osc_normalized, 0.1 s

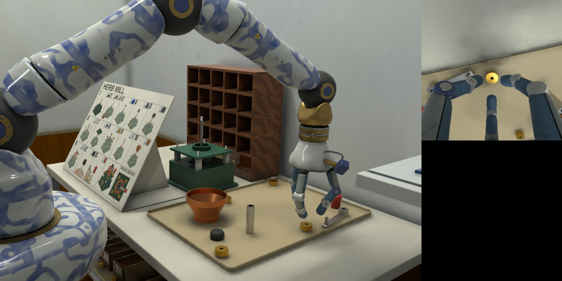R 606 -168 875, -1 -1 -100, -75 66 0, 34, tips 0 -25 147, 22 12 146, -22 12 146. Base. Camera -52 -717 1219, 57 79 -23, 81 -59 1

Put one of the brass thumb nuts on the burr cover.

[-0.003, 0.000, -0.057, 0.000, 0.000, 0.000, 0.52, 0.000, 0.000, 0.000, 0.000, 0.000, 0.000, 0.000, 0.000, 0.000, 0.000, 0.000, 0.000]
